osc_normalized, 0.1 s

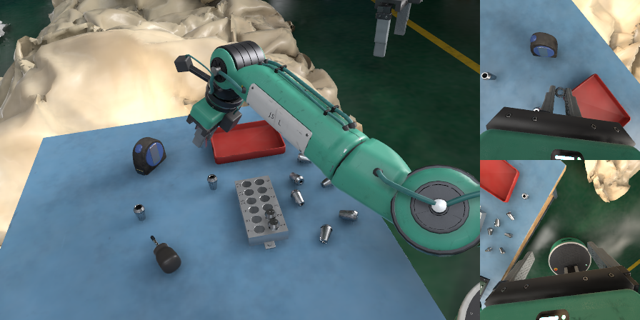R 602 27 220, 0 0 -100, 0 -100 0, 110. L 859 339 82, 50 1 -87, 0 -100 -1, 20. Camera 388 816 545, 49 -61 -62, -82 -57 -7

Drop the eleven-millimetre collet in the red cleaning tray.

[0.000, 0.000, 0.000, 0.000, 0.000, 0.000, -1.00, -0.059, -0.123, 0.006, 0.000, 0.000, 0.000, 1.00]
